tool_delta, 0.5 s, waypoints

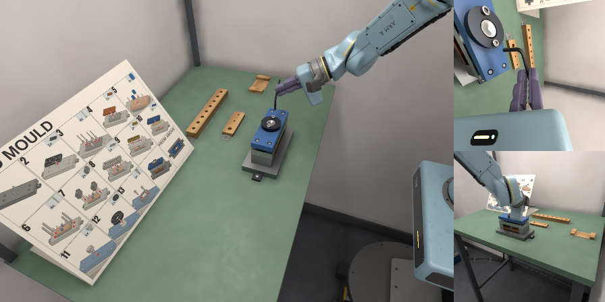R 115 403 613, -88 48 7, -47 -88 11, 4. Camera 570, -5 71 70, 100 6 0

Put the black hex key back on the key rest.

R450493511532543472496
